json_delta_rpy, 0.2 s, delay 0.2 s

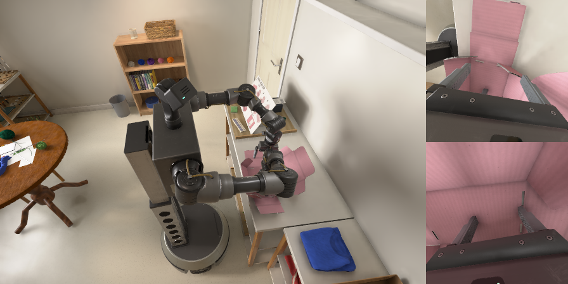R 488 -70 15, 0 0 -100, -1 -100 0, 88. L 541 100 96, -14 3 -99, 97 -19 -15, 109. Base. Camera 107 -677 1127, 10 69 -72, 98 -20 -5

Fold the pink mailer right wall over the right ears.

{"left": {"position": {"x": -7.2, "y": 0.6, "z": -0.5}}}
